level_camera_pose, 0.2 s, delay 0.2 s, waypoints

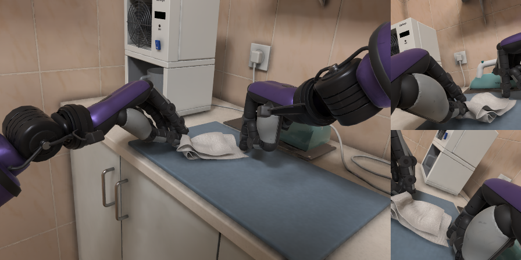R 151 325 753, -19 91 38, -18 -41 89, 0, tips 37 77 141, 31 81 217, 11 76 130, -17 70 116, -39 68 105. L -27 311 760, 71 60 38, -18 67 -72, 0, tips 25 -69 219, 36 -92 220, 7 -88 219, -22 -88 212, -48 -91 192. Camera 1204, 3 37 93, 100 -7 0
R538581438481591538482459589000t500500500i500500500m500500500r500500500l500500500 L493578440571560538482567428000t500500500i500500500m500500500r500500500l500500500

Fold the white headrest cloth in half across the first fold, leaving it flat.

R532578435481591538481459589000i500502500m499500500r500501500 L493578440571560538483567428000t504472489i499516494m501507496
